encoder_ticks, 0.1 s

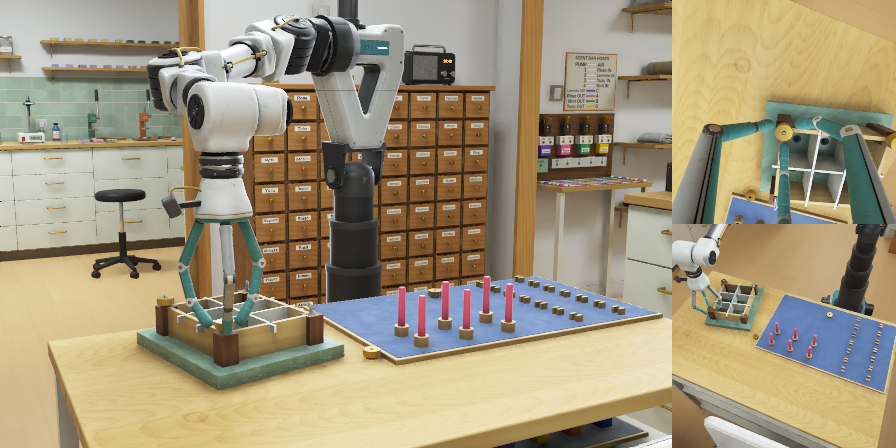R joints 58 65 -61 67 78 -83 -159, 544 -651 844, 0 0 -100, -93 37 0, 38, tips 0 -25 199, 22 13 199, -22 13 199. Torso joints 384. Base. Camera 1464 -1134 1145, -80 58 -16, 59 81 0
2712,2793,1353,2813,2936,1100,234,38,0,-25,199,22,13,199,-22,13,199,384,0,0,2048

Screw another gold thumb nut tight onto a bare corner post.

2712,2793,1353,2812,2936,1098,234,32,0,-20,199,17,10,199,-17,10,199,384,0,0,2048
